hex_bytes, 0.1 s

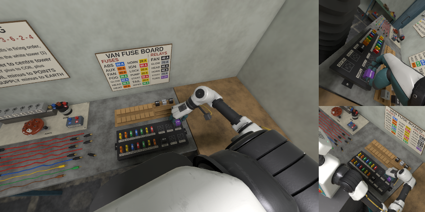R 103 639 335, -1 100 0, -97 -1 -24, 23, tips 15 27 124, 24 65 125, 6 65 125, -10 42 57, -22 41 51. Base. Head -25 55. Camera 720, 0 82 57, 100 0 0

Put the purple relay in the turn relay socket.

800800800800800800EB0800800800800800800800800800800800800800800800800800800800800
